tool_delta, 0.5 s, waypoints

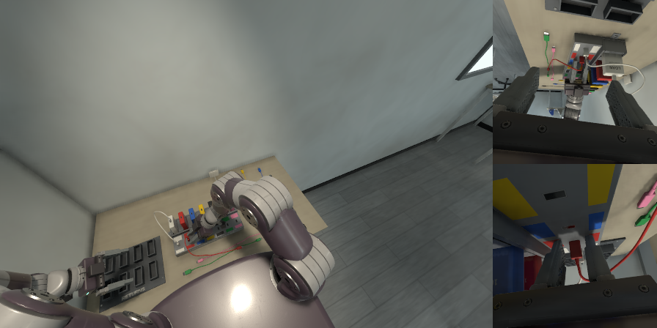R -254 866 302, -64 71 -28, 41 0 -91, 30. L -424 721 152, 55 73 40, -47 -13 88, 94. Base. Camera 914, 0 75 66, 100 0 0

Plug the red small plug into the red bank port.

R493521455500500500501 L500500500
